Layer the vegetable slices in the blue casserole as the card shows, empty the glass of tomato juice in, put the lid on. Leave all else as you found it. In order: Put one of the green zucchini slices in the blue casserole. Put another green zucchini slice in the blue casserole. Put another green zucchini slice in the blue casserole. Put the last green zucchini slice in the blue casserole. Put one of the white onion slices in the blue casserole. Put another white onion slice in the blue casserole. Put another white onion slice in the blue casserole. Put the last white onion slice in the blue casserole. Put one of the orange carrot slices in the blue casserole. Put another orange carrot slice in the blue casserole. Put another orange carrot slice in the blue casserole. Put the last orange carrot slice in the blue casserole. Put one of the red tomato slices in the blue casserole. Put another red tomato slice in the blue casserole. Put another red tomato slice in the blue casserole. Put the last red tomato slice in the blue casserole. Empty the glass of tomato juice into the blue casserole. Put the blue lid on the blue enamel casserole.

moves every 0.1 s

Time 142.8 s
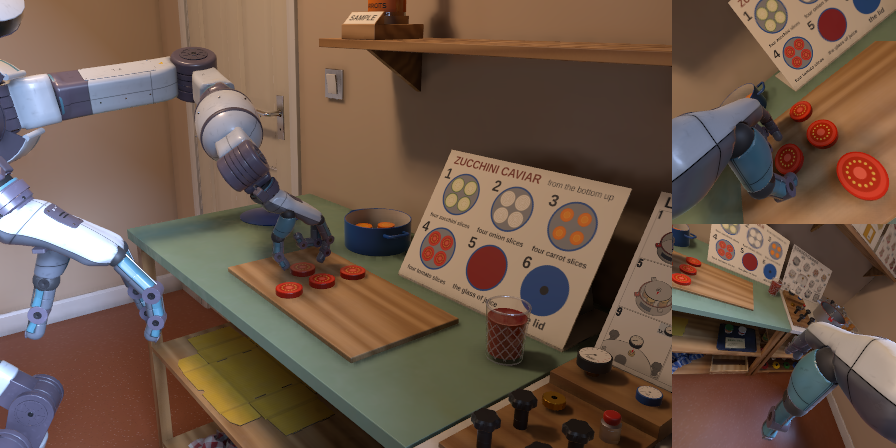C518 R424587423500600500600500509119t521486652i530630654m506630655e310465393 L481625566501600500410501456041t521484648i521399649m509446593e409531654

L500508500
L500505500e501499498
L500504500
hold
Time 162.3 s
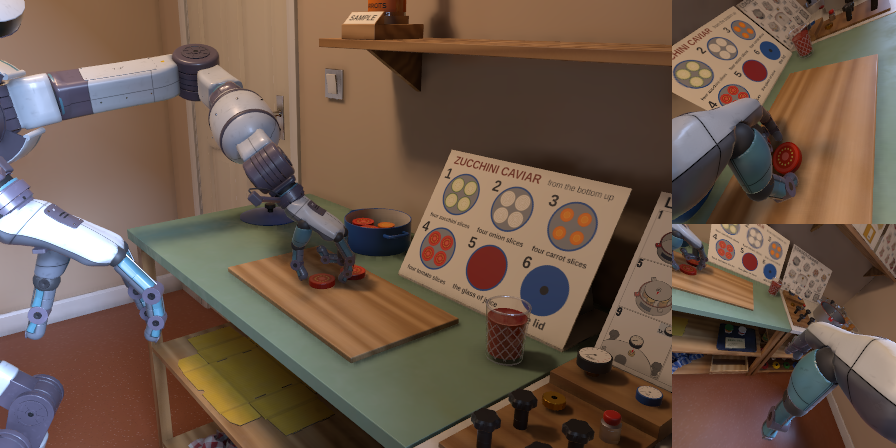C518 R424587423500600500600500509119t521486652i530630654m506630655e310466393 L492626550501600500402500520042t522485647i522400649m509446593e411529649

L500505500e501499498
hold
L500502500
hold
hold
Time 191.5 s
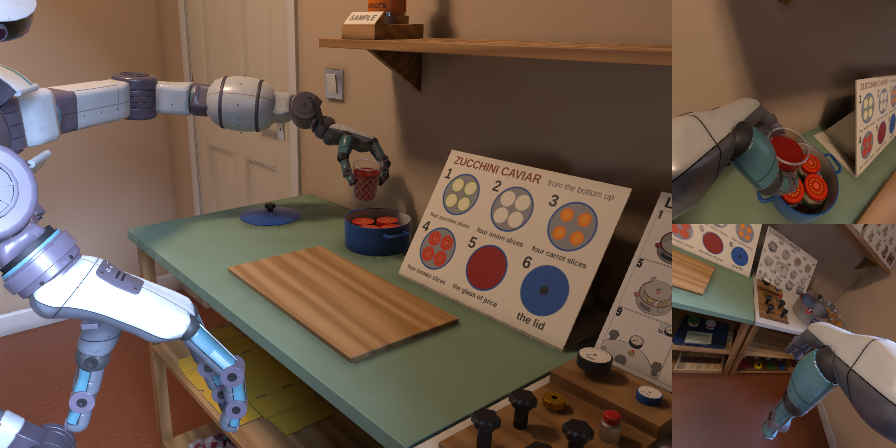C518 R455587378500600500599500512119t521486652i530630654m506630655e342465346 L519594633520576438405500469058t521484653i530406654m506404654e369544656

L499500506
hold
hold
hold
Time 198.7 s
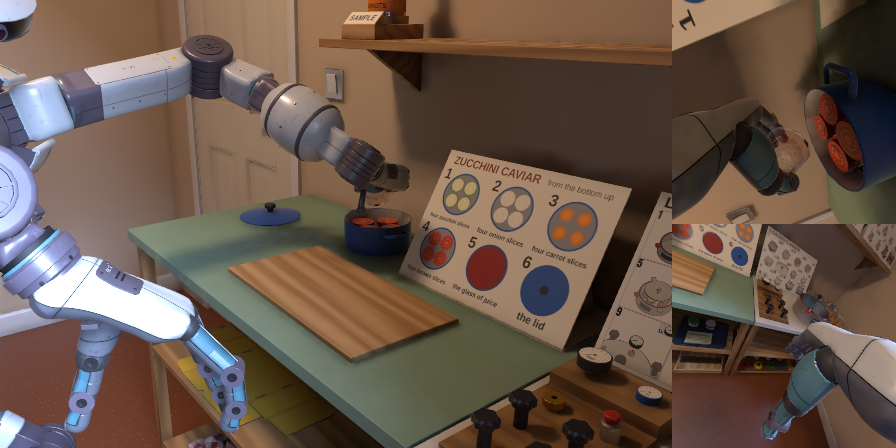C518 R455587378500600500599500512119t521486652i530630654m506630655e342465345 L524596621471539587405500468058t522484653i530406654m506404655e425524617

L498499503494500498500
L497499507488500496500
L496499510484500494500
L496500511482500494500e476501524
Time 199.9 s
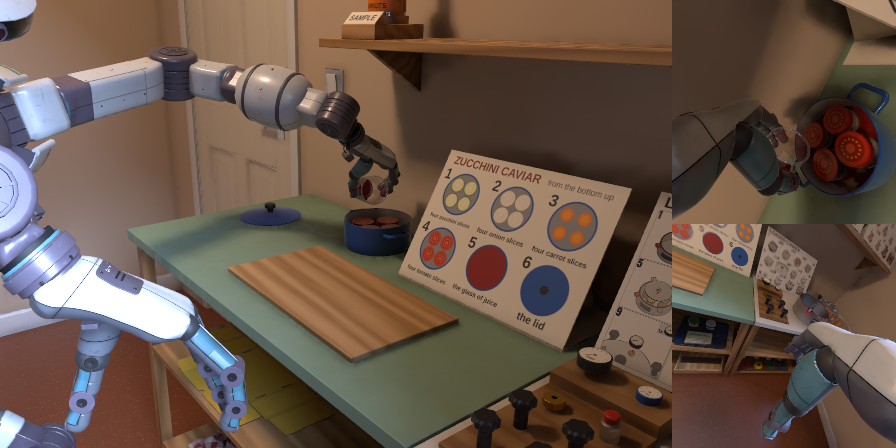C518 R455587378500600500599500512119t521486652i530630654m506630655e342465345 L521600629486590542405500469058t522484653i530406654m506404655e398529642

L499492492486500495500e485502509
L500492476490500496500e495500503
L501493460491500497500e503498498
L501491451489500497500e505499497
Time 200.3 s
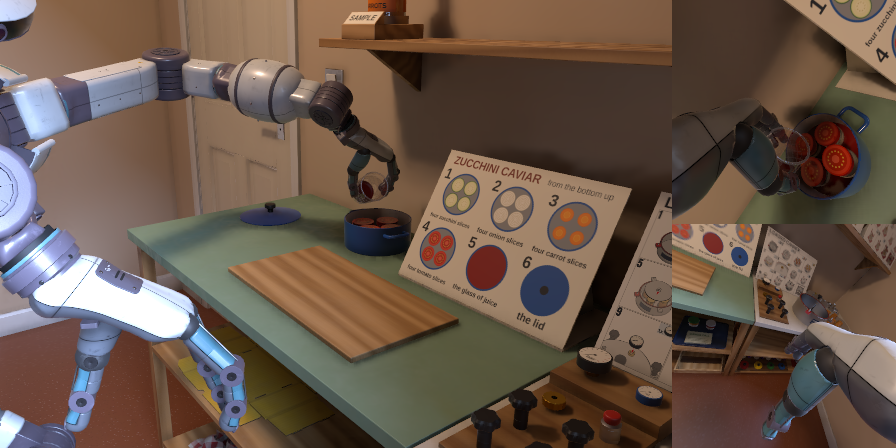C518 R455587378500600500599500512119t521486652i530630654m506630655e342465345 L521598620492596525405500469058t522484653i530406654m506404655e394529644

L501491446488500496500e505499497
L501491446488500496500e507500496
L501492446488500496500e508499495
L501494446488500496500e510500494
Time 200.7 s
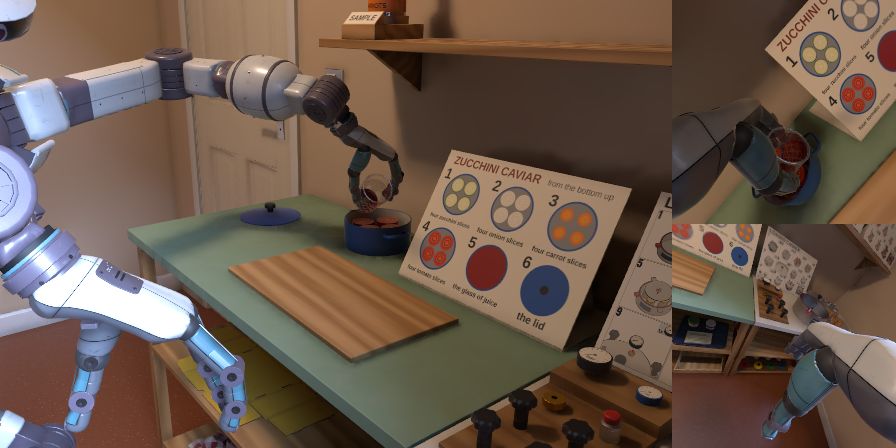C518 R455587378500600500599500512119t521486652i530630654m506630655e342465345 L521595596498600508405500469058t522484653i530406654m506404655e397529642

L505497446488500496500e513501492
L510500447487500496500e517504490
L516502448487500496500e520506487
L521502451488500496500e522507485
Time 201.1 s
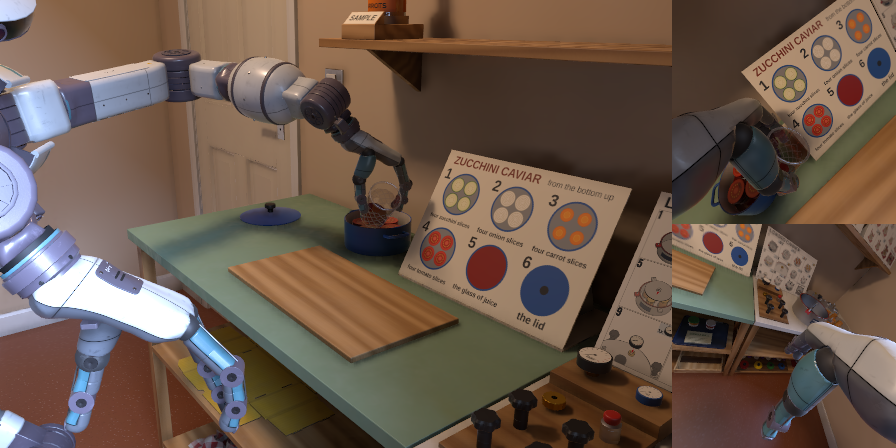C518 R455587378500600500599500512119t521486652i530630654m506630655e342465345 L525594573503599490405500468058t522484653i530406654m506404655e404530638

L523503451488500496500e523509484
L524503451488500496500e523510483
L524504451488500496500e523511482
L524504452488500495500e523512481
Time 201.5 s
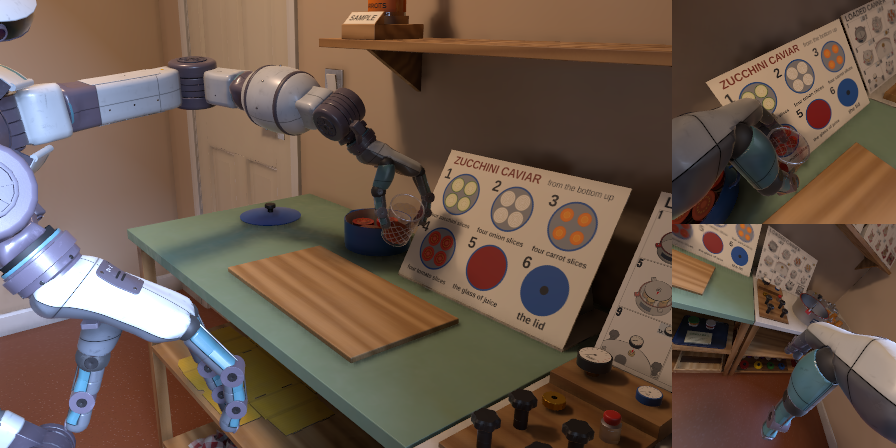C518 R455587378500600500599500512119t521486652i530630654m506630655e342465345 L536596551508596473405499469058t522484653i530406654m506404655e415534630

L524505452487500495500e523514480
L525504452487500495500e524516478
L525504452488500495500e524517476
L525504452488500495500e523517475
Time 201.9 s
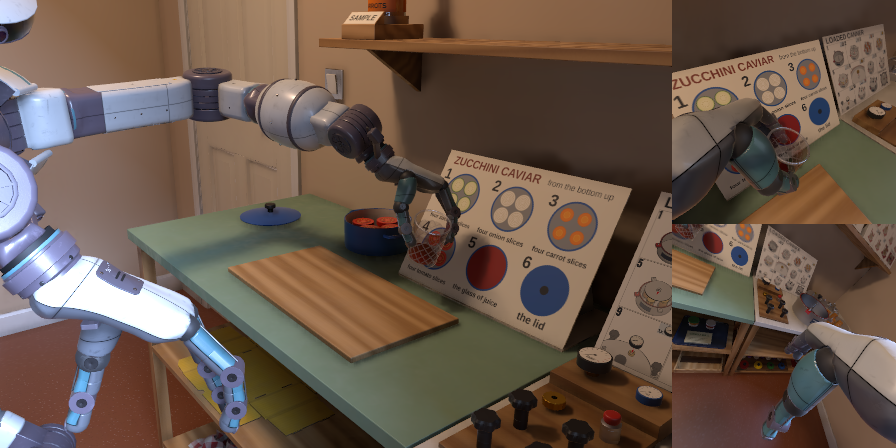C518 R455587378500600500599500512119t521486652i530630654m506630655e341465346 L546598529513589457405499469058t522484653i530406654m506404655e425541620

L525504452488499495500e522518474
L525506452488499495500e522521472
L525505451488500495500e522522470
L525505452488500495500e520522469
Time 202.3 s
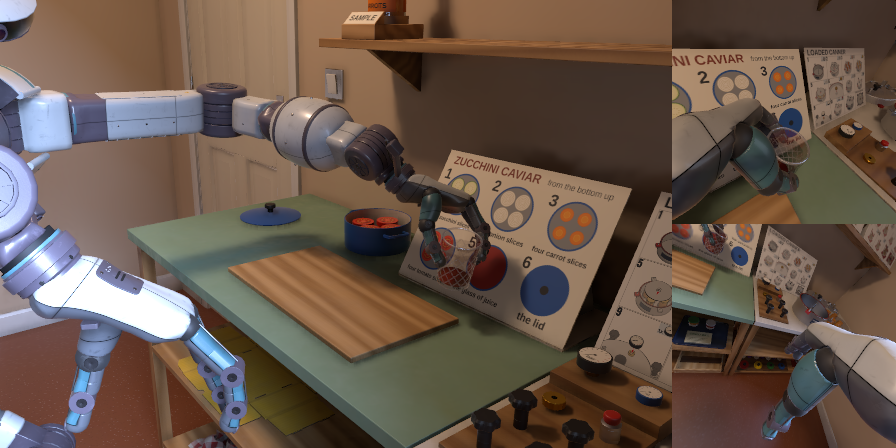C518 R455587378500600500599500512119t521486652i530630654m506630655e342465345 L556599508518579442405499469058t522484653i530406654m506404655e434548608

L525505452488499495500e519524467
L525506452488499495500e518525465
L524514454488499495500e517530463
L522523460489499495500e514532464
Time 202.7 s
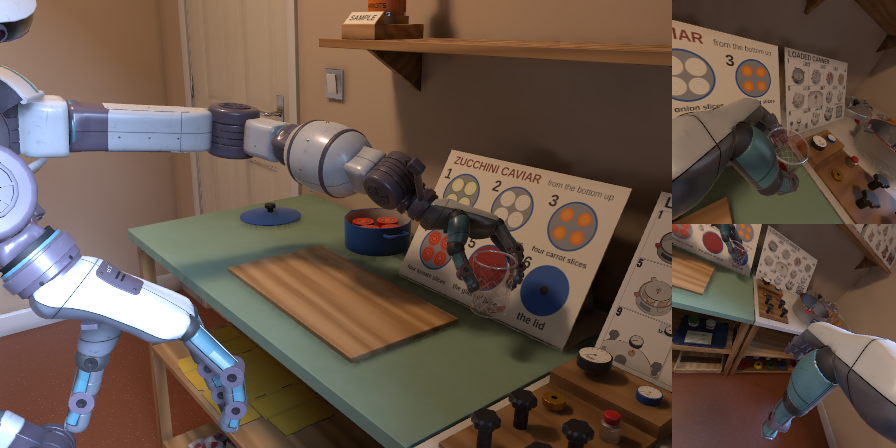C518 R455587378500600500599500512119t521486652i530630654m506630655e342465345 L567602486523567429405499469058t521484653i530406654m506404655e442558593

L514533475e506533474
L505538491e500531486
L501530501499499499500e497524495
L500519501e497514498
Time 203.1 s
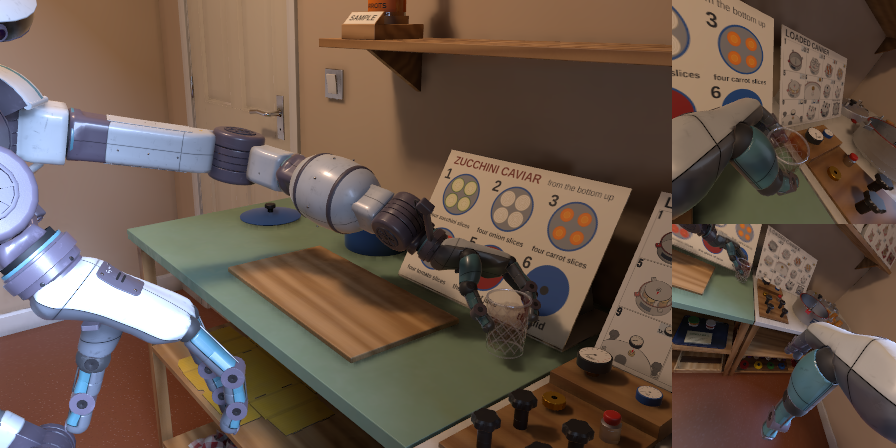C518 R455587378500600500599500512119t521486652i530630654m506630655e342465345 L570616480524562425405500469058t521484653i530406654m506404655e443570585

L500507501
hold
L500500500
L500500500
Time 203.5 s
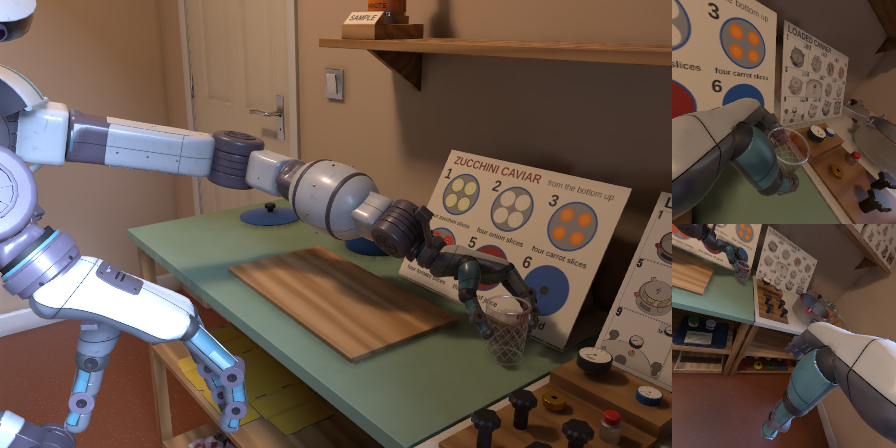C518 R455587378500600500599500512119t521486652i530630654m506630655e342465345 L570618480525562425405500468058t521484653i530406654m506404655e443571585

hold
hold
L500500501
hold
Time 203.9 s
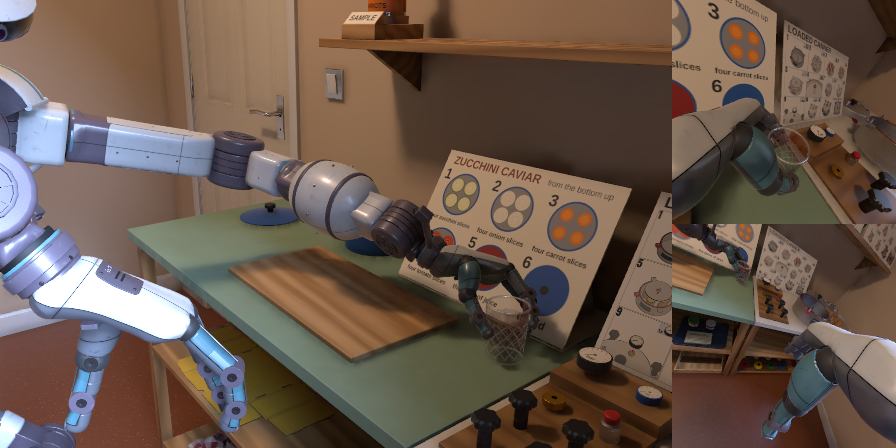C518 R455587378500600500599500512119t521486652i530630654m506630655e342465345 L570618480525562425405500468058t521484653i530406654m506404655e443571585

hold
L500500501
hold
hold
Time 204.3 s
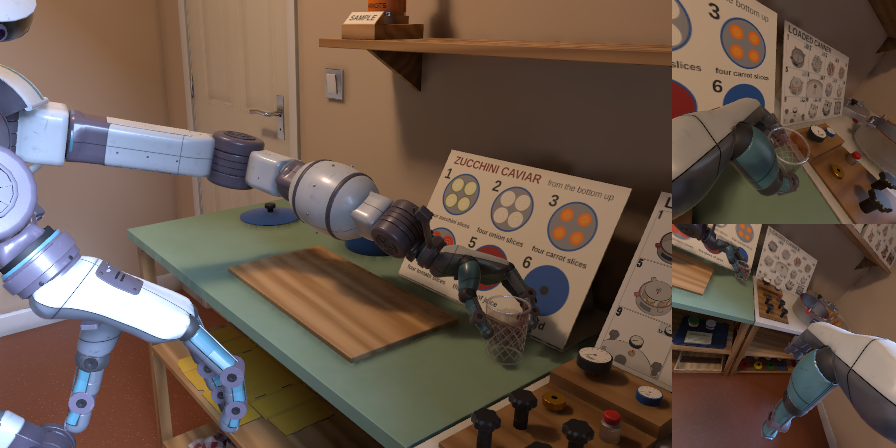C518 R455587378500600500599500512119t521486652i530630654m506630655e342465345 L570618480525562425405500468058t521484653i530406654m506404655e443571585

hold
hold
hold
hold
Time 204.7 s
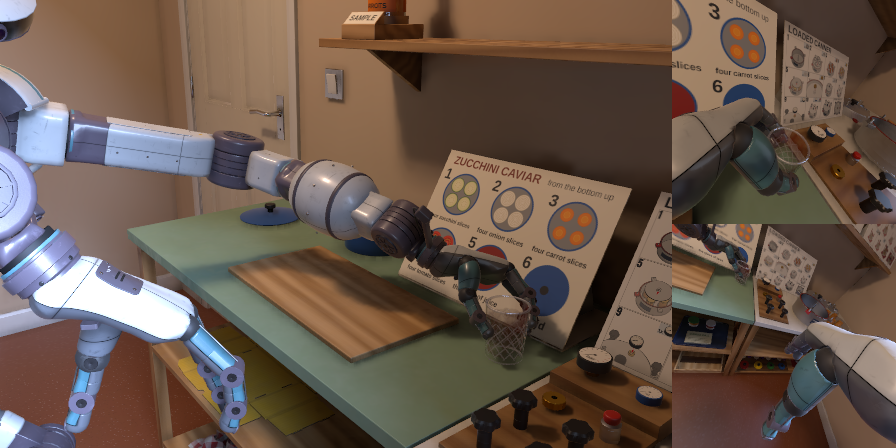C518 R455587378500600500599500512119t521486652i530630654m506630655e342465345 L570618480525562425405500468058t521484653i530406654m506404655e443571585

hold
Lt502476497i500515498m500509498
Lt501489499i500507499m500504499
Lt500501500i499500500m501500500
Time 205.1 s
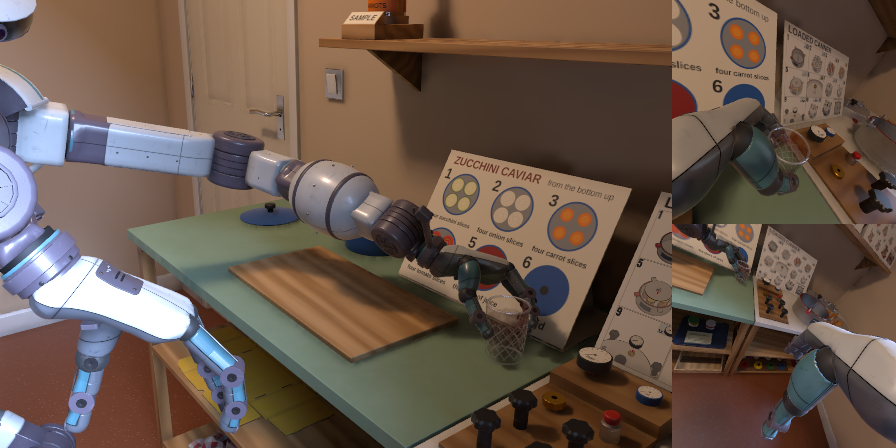C518 R455587378500600500599500512119t521486652i530630654m506630655e342465345 L570618480525562425405500468059t522484653i530406655m506404655e443571585

Li500499500m500499500
hold
L500498501t500499500i500499500m500499500
L497493508t500501500i500498500m500498500
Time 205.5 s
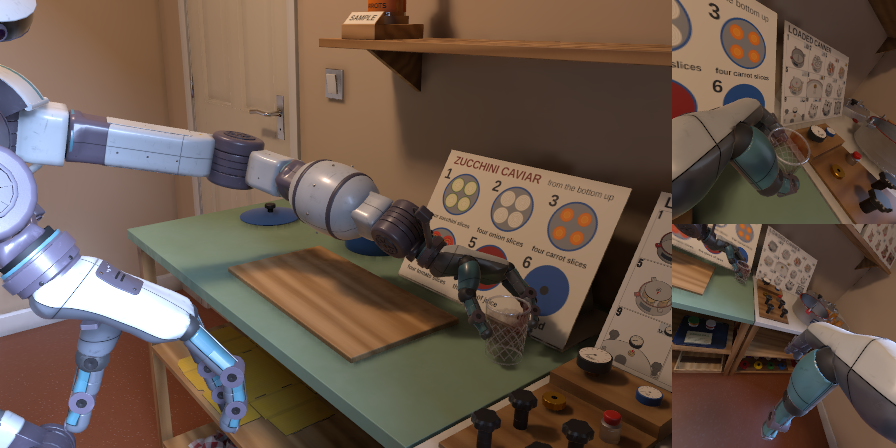C518 R455587378500600500599500512119t521486652i530630654m506630655e342465345 L570618480525562425405500468063t521486653i530404655m506403655e443571585

L494485517t500505500i500493500m500493500
L491476527t500508500i500488500m500491500
L489469532t500511500i500486500m500489500e489477532
L489464533t500510500i500488500m500490500e488471533
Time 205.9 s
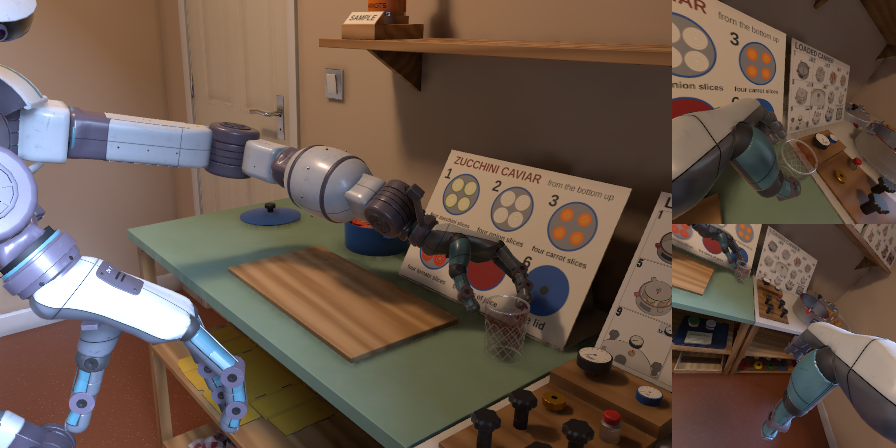C518 R455587378500600500599500512119t521486652i530630654m506630655e342465345 L567609490526562425405500468082t521494653i530392655m506393655e439566596

L489464531i500492500m500491500
L491469526t500502500
L492476522
L488487523502502501500e488484520
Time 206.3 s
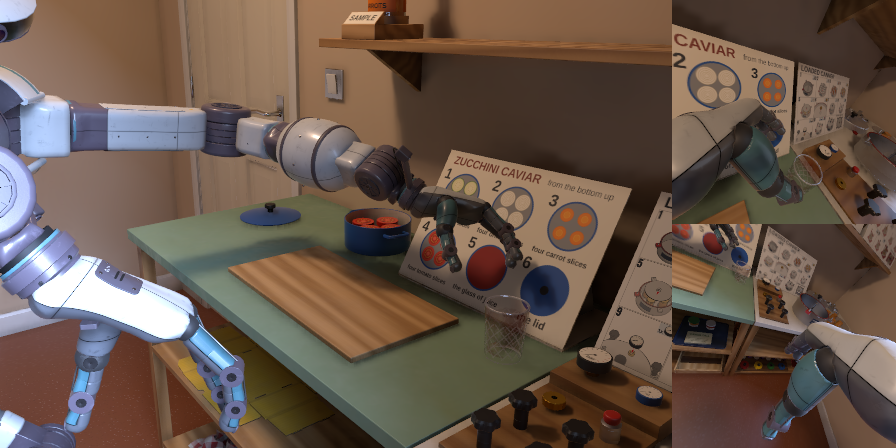C518 R455587378500600500599500512119t521486652i530630654m506630655e341465345 L563596501525562425405500468096t521500653i530384655m506385655e435557606

L484495528504503501500e484485524
L478499536505503501500e478487530
L473501542506503501500e475486533
L470500546507504501500e469484536
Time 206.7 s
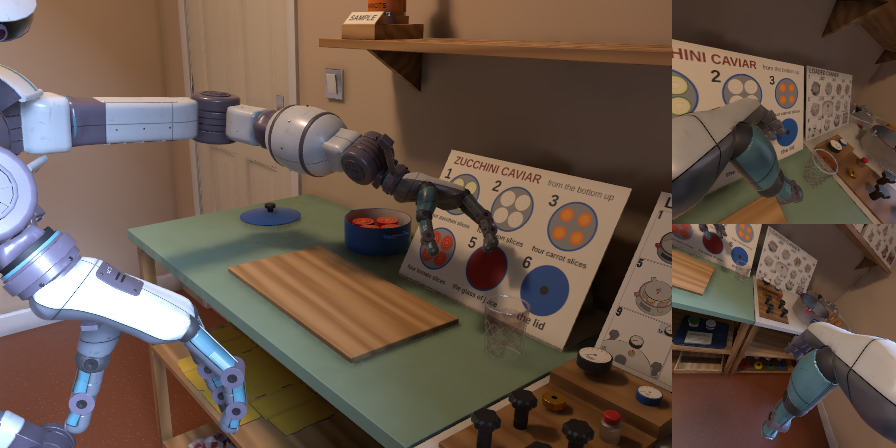C518 R455587378500600500599500512119t521486652i530630654m506630655e342465345 L554595516523567429404502471096t521500653i530384655m506384655e426552619

L469501546508504501500e468485534
L469500547508504501500e467485532
L469502547508504502500e465487531
L470501547508504502500e466489528
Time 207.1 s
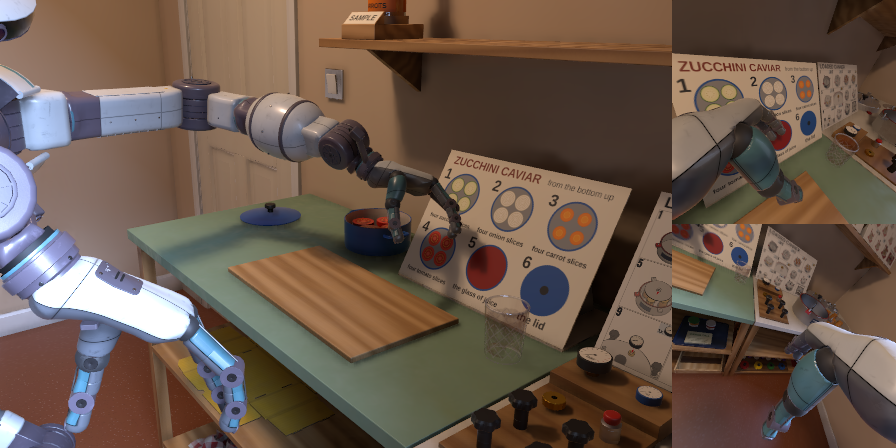C518 R455587378500600500599500512119t521486652i530630654m506630655e342465345 L541596537519575436403504476096t521500653i530384655m506384655e412546633

L469502547508504501500e464491527
L469500547507504501500e462491526
L469501547507504502500e463493523
L469501547508504502500e463495521
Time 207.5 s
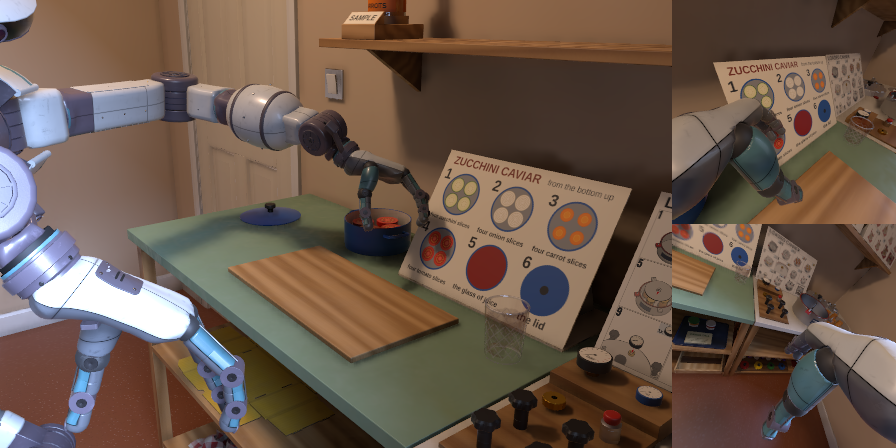C518 R455587378500600500599500512119t521486652i530630654m506630655e342465345 L528597557515581444402505482096t521500653i530384655m506384655e396543644

L470501547508504501500e462495520
L470502547508504501500e462496518
L469502548508504502500e463498516
L470500547508503502500e461498515
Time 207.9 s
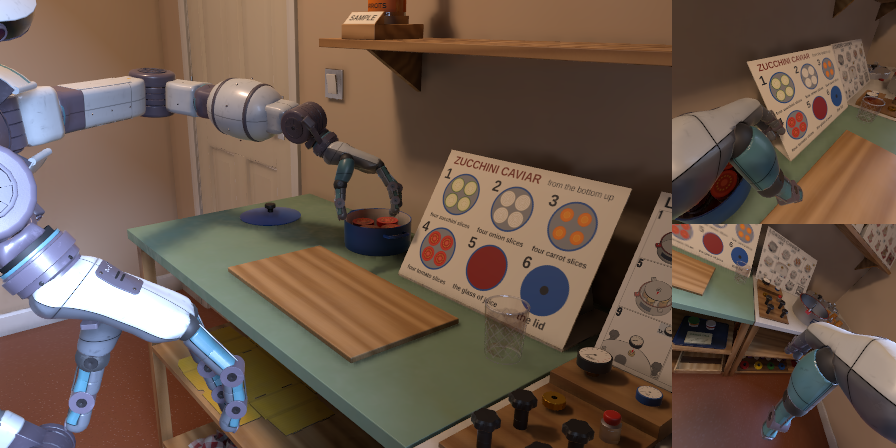C518 R455587378500600500599500512119t521486652i530630654m506630655e342465345 L515597577511587453401506487096t521500653i530384655m506384655e380541652

L469502547507503502500e463500513
L470500547507504501500e464500511
L469502547508504502500e463502510
L470500547508504501500e465502508
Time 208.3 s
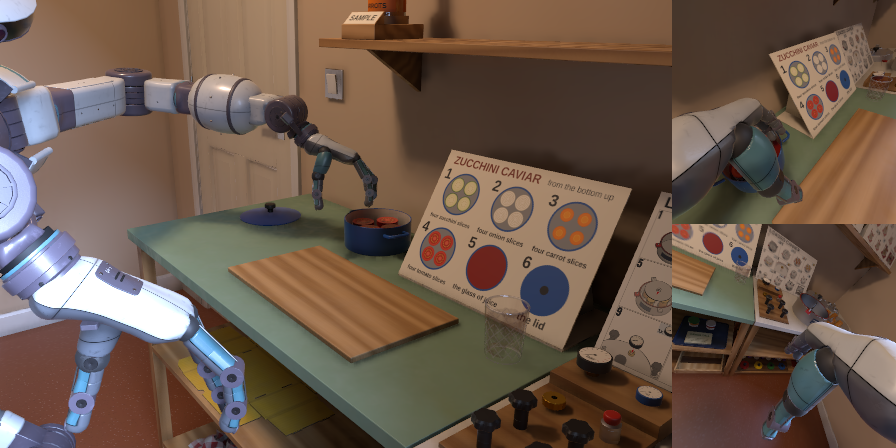C518 R455587378500600500599500512119t521486652i530630654m506630655e342465345 L502598598508592462400506493096t521500653i530384655m506384655e363542657

L470501547508503501500e465502507
L470502547508503502500e465501506
L469502547507503502500
L469502547507504502500
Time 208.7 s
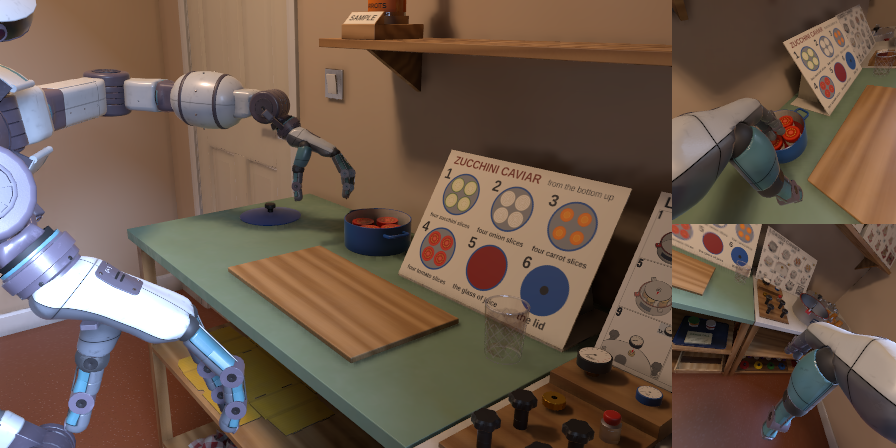C518 R455587378500600500599500512119t521486652i530630654m506630655e342465345 L489599618505596472400505498096t521500653i530384655m506384655e348543659

L469502547508504502500
L470501547508503501500
L470501546507503501500
L469502546507503501500
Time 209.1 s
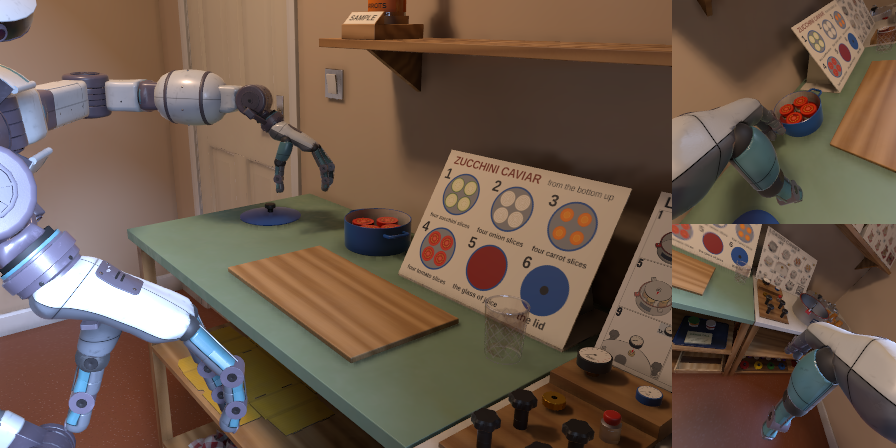C518 R455587378500600500599500512119t521486652i530630654m506630655e342465345 L476600638503598483400504504096t521500653i530384655m506384655e334544660

L469502547508503501500
L469502547508503502500
L470503546508503502500
L472509543507503501500e479504497
